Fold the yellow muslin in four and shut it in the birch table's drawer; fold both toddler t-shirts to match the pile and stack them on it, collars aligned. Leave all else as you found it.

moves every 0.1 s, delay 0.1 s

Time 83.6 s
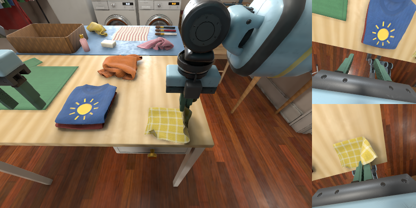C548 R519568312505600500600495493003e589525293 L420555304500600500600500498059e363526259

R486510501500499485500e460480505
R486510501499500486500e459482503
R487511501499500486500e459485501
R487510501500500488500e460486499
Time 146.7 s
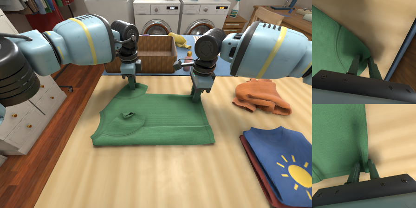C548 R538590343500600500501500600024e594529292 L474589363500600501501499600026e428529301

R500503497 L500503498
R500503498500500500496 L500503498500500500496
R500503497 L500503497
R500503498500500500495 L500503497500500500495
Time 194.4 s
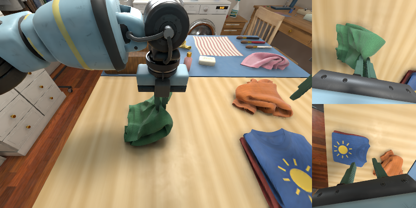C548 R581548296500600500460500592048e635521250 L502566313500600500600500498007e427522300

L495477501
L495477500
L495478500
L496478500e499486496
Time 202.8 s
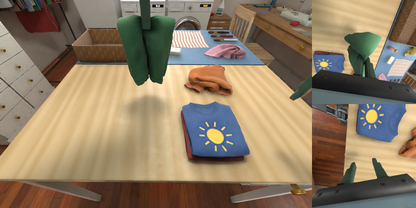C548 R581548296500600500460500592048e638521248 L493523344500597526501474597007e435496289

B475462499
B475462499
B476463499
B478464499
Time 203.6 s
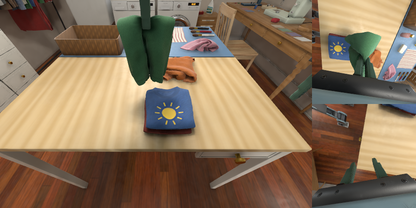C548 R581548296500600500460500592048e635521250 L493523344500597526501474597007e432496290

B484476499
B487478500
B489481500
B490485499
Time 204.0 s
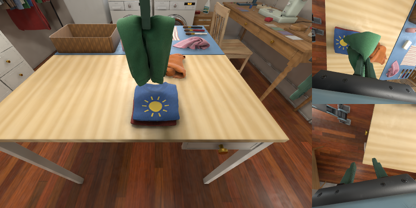C548 R581548296500600500460500592048e635521250 L493523344500597526501474597007e432496290

B492488499
B494491500
B497495500
hold
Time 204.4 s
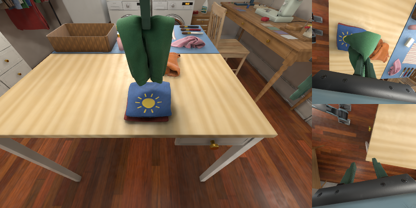C548 R581548296500600500460500592048e635521250 L493523344500597526501474597007e432496290

hold
hold
hold
hold
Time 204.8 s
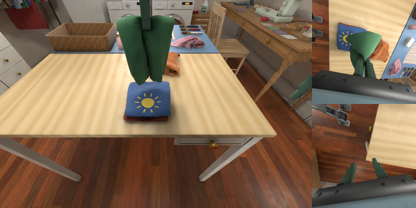C548 R581548296500600500460500592048e635521250 L493523344500597526501474597007e433496290

hold
hold
hold
hold
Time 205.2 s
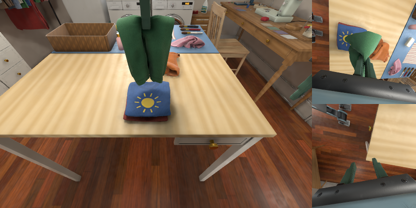C548 R581548296500600500460500592048e635521250 L493523344500597526501474597007e433496290

hold
hold
hold
L499502501504500500500
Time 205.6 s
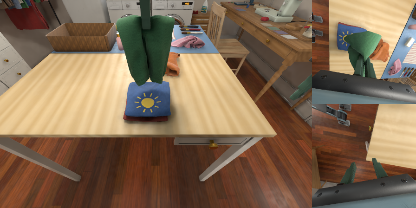C548 R581548296500600500460500592048e635521250 L493523344500597526501474597007e433496290

L499504503508500500500
L498505504510499500500
L498506504511499500500
L498507504513500500500
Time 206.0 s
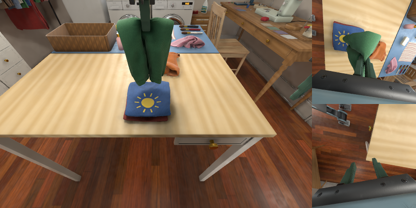C548 R581548296500600500460500592048e635521250 L493524345500594535501465594007e429496290

L498507504515500500500
L497507505516500500500e484505500
L497507505516500500500e485510503
L498508505516500500500e486509502
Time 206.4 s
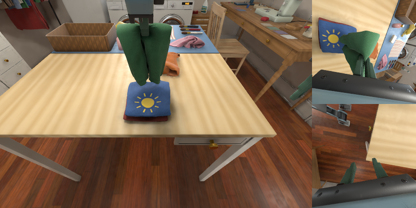C548 R581548296500600500460500592048e635521250 L492527347500584554500446584007e422497290

L498507505516500500500
L497506504515499500500
L498505504514500500500
L498505504513500500500
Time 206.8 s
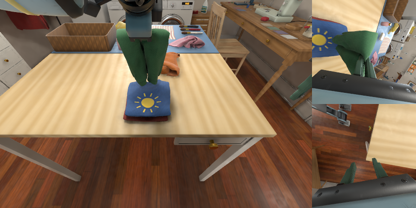C548 R581548296500600500460500592048e635521250 L490530350499567574500426567007e416500290

L498505503511500500500
L499504502509500500500
L500503501507500500500
L499502500504500500500
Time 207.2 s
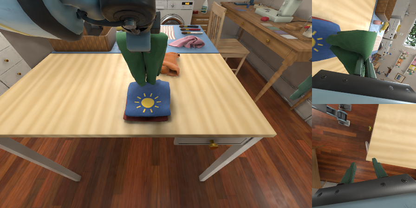C548 R581548296500600500460500592048e635521250 L490532351500556583500417556007e415501290

L499500500
hold
hold
hold
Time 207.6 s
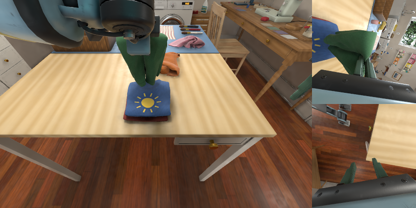C548 R581548296500600500460500592048e635521250 L490533351500553585499415553007e414501290

hold
hold
hold
hold
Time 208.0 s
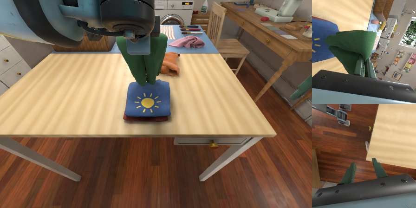C548 R581548296500600500460500592048e635521250 L490533351500553585499415553007e414501290

hold
hold
hold
hold
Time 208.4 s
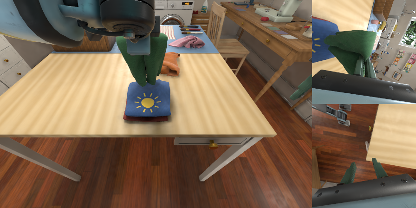C548 R581548296500600500460500592048e635521250 L490532351500553585500415553007e414501290

hold
hold
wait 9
L500500499497500500500
L500500497493499500500
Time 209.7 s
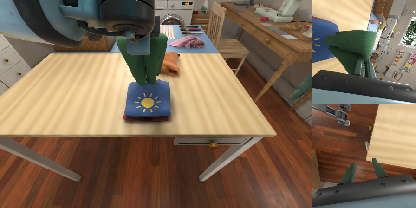C548 R581548296500600500460500592048e635521250 L490533351500553585500415553007e414501290

L500499495490500500500
L501499493488500500500
L501498493487500500500
L501499492486500500500
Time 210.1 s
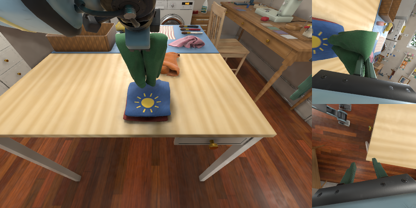C548 R581548296500600500460500592048e635521250 L490532349499565576499424565007e415500290

L500499492484500500500
L500499492483500500500
L500498491483499500500
L501497490483499499500
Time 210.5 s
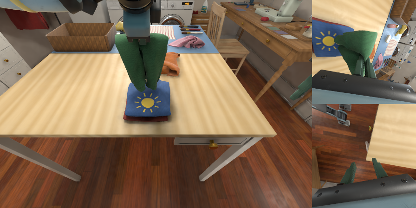C548 R581548296500600500460500592048e635521250 L490532345499582557500443582007e419500291

L501497489482500499500
L500497489481500500500
L501497489482500500500
L501497489482500500500
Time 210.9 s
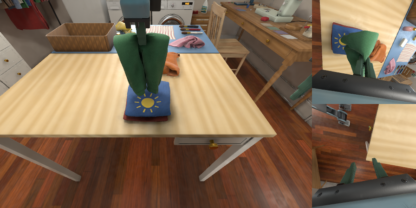C548 R581548296500600500460500592048e635521250 L490530340500595533499467595006e424500292

L501497489482500500500
L500496490483500500500
L500496491484500499500
L501496491484500500500
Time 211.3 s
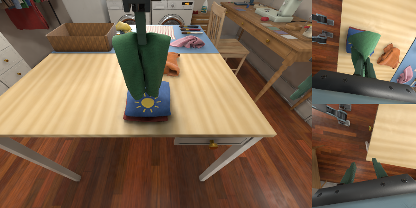C548 R581548296500600500460500592048e635521250 L490529336500599510499490599006e429501293

L501496491485500500500
L501496491487499500500e514499500
L500497493488499500500e513496498
L499497494489500500500e512492496
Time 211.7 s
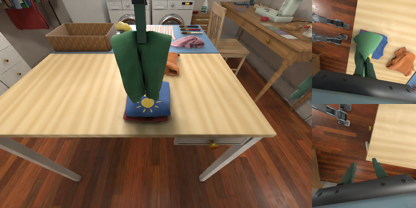C548 R581548296500600500460500592048e635521250 L491527332500599486499514599006e437501293

L500498495491500500500e511490495
L500497496494500500500e508490494
L500498498497500500500e505494496
hold
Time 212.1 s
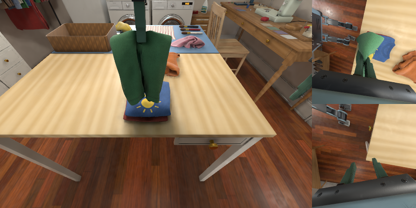C548 R581548296500600500460500592048e635521250 L491527330500597475499525597006e440498291

L500500500
hold
hold
hold
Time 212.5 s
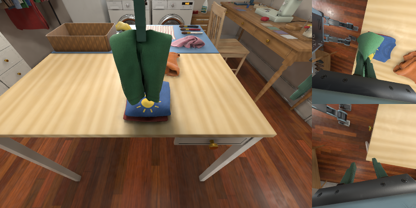C548 R581548296500600500460500592048e635521250 L491526330500597474499526597006e440498291

hold
hold
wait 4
B502500500
B511500501
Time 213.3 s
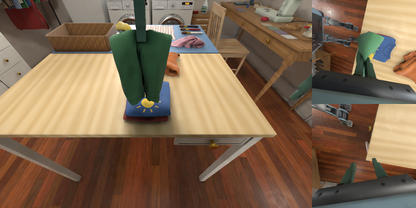C548 R581548296500600500460500592048e635521250 L491526330500597474499526597006e440498291

B526499502
L500502503499500500500 B541498503
L500503505 B547497504
B542498504
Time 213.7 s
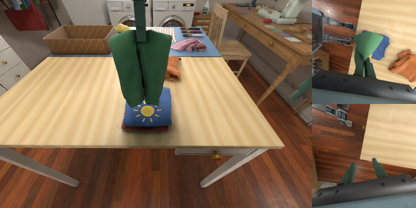C548 R581548296500600500460500592048e635520249 L491527330500597474499526597006e440498291

B529498502
hold
hold
hold
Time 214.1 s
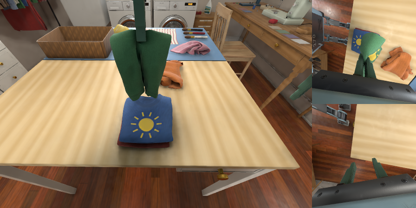C548 R581548296500600499460500592048e635520249 L491527330500596474499526596006e440498291

hold
hold
hold
hold
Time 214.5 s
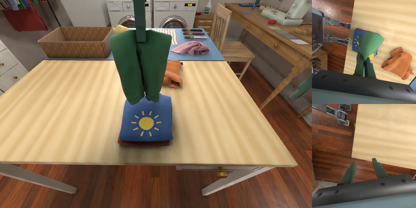C548 R581548296500600500460500592048e635520250 L491526330500597474499526597006e440498291

hold
hold
hold
hold
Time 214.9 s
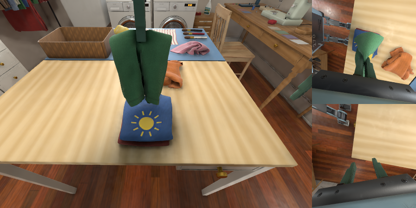C548 R581548296500600500460500592048e635521250 L491526330500597474499526597006e440498291

hold
hold
L500501506502500500500
L499502512505500500500
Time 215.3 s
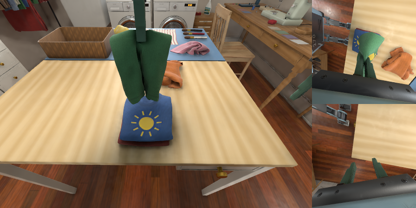C548 R581548296500600500460500592048e635521250 L491526330500597474499526597006e440498291

L499502516508500500500
L499502519509501500500
L498503521510501500500
L499504521510501501500
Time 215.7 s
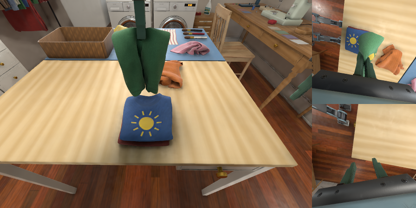C548 R581548296500600500460500592048e635521250 L490528339500599488500512599006e441498291

L499503521510500500500
L499503520510500500500
L499504517509500500500
L500505513507500500500
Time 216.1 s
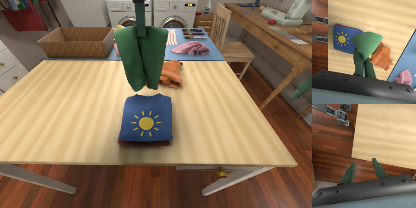C548 R581548296500600500460500592048e635521250 L490529346500600500500500600006e441498291

L500507510506500500500
L499510508506500500500
L499513506505500500500
L500515505505500500500
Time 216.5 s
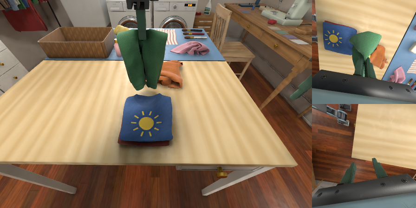C548 R581548296500600500460500592048e635521250 L490533351500600510500490600006e438499292

L501514504504500500500
L500511503503500500500
L500506502
hold
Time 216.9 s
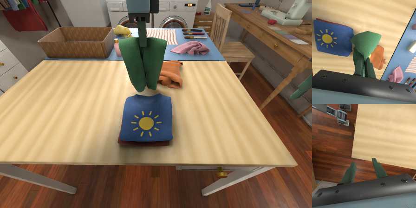C548 R581548296500600500460500592048e635521250 L490538352500599514500486599006e435500292

L500500500
hold
hold
hold
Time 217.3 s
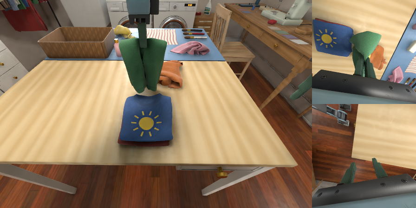C548 R581548296500600500460500592048e635521250 L490538352500599514500486599006e435500293

hold
hold
hold
hold
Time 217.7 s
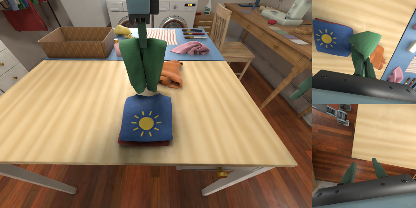C548 R581548296500600500460500592048e635521250 L490538352500599514500486599006e435500293

hold
hold
hold
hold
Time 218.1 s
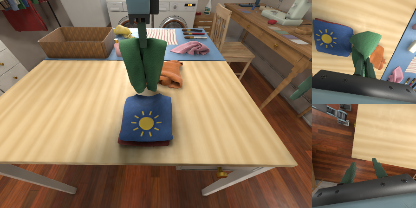C548 R581548296500600500460500592048e635521250 L490538352500599514500486599006e435500293

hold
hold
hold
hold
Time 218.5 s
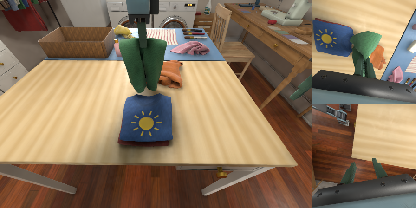C548 R581548296500600500460500592048e635521250 L490538352500599514500486599006e435500293

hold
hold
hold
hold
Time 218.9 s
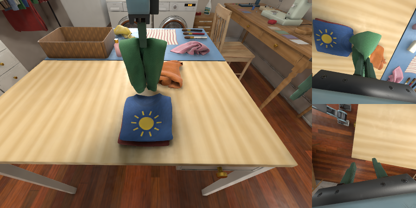C548 R581548296500600500460500592048e635521250 L490538352500599514500486599006e435500293

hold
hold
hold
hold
L500505499
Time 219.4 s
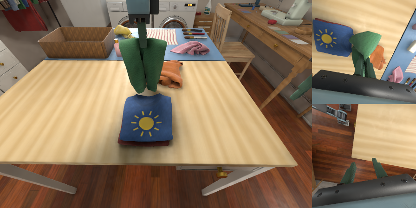C548 R581548296500600500460500592048e635521250 L490538352500599514500486599006e435500293

L500510498
L499513497
L500512495
L500510492
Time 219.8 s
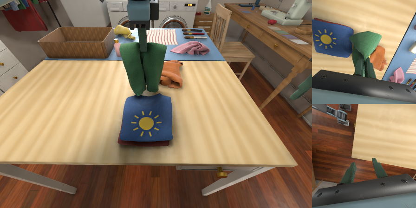C548 R581548296500600500460500592048e635521250 L490542351500599514500486599006e432501293

L500508489
L500506486e490495497
L500505483501500500500
L500504480
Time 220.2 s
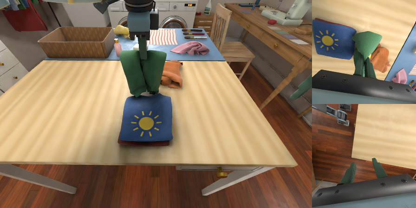C548 R581548296500600500460500592048e635521250 L490546347500599514500486599006e429501293

L500505479501501500500
L500505479502500500500
L501506479
L501507479501500500500e488501498
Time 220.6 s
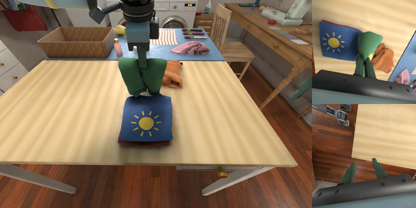C548 R581548296500600500460500592048e635521250 L490548337500598518500482598006e422498290

L500508481e488507501
L500510481502500500500e489506501
L501511480502500500500e491502499
L501511480502500500500
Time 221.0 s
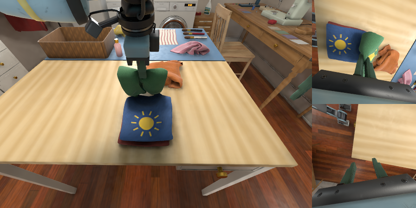C548 R581548296500600500460500592048e635521250 L490552328500598520500480598006e417500290

L500512481502500500500
L500513482502500500500
L500513482502500500500e495505501
L501514483503500500500e495511504
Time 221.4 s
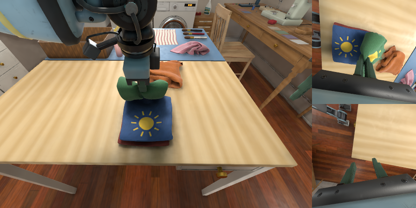C548 R581548296500600500460500592048e635521250 L490557321500597523500477597006e415501290

L501516484503500500500e497510504
L500518485503500500500
L500519485504500500500
L500518486504500500500
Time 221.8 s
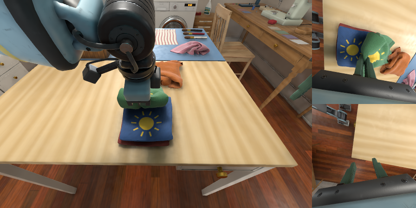C548 R581548296500600500460500592048e635521250 L490565314500596528500472596006e414504291

L501517487504501500500
L501514489503501500500
L500511492502500500500
L500506495
